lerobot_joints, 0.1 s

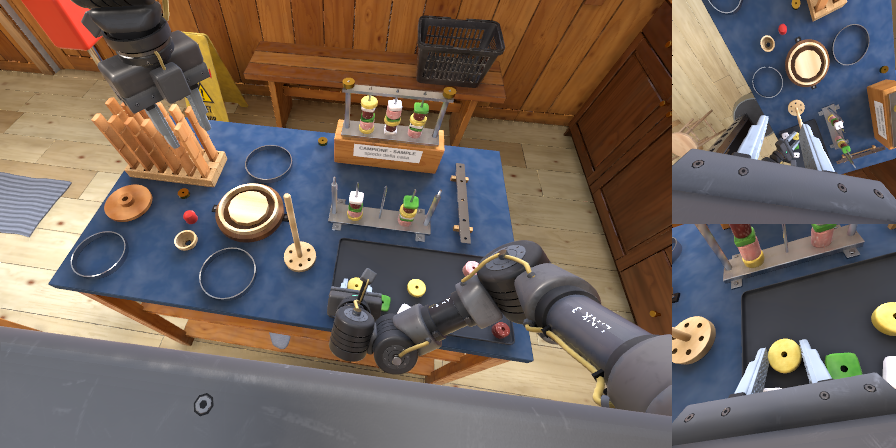R joints 48 3 -131 94 48 -92 -96, 404 -7 20, 71 -2 -71, -3 -100 0, 44. L joints 134 36 -127 118 -66 26 -142, 466 280 421, 0 0 -100, 78 -62 0, 44. Torso joints 874. Base. Head 7 58. Camera 119 8 755, 53 6 -85, 12 -99 0
{"right_j1.pos": 47.9, "right_j2.pos": 2.7, "right_j3.pos": -131.3, "right_j4.pos": 94.3, "right_j5.pos": 48.2, "right_j6.pos": -91.7, "right_j7.pos": -95.6, "right_grip.pos": 40, "left_j1.pos": 133.9, "left_j2.pos": 35.8, "left_j3.pos": -127.1, "left_j4.pos": 117.8, "left_j5.pos": -66.2, "left_j6.pos": 26.5, "left_j7.pos": -142.3, "left_grip.pos": 40, "t1.pos": 873.8, "forward.pos": 0.0, "left.pos": 0.0, "turn_left.pos": 0.0, "pan.pos": 7.0, "tilt.pos": 58.0}

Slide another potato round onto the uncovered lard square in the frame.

{"right_j1.pos": 48.1, "right_j2.pos": 2.7, "right_j3.pos": -131.3, "right_j4.pos": 94.5, "right_j5.pos": 48.2, "right_j6.pos": -91.9, "right_j7.pos": -95.5, "right_grip.pos": 33, "left_j1.pos": 133.9, "left_j2.pos": 35.8, "left_j3.pos": -127.1, "left_j4.pos": 117.9, "left_j5.pos": -66.2, "left_j6.pos": 26.5, "left_j7.pos": -142.3, "left_grip.pos": 40, "t1.pos": 873.9, "forward.pos": 0.0, "left.pos": 0.0, "turn_left.pos": 0.0, "pan.pos": 6.9, "tilt.pos": 58.0}
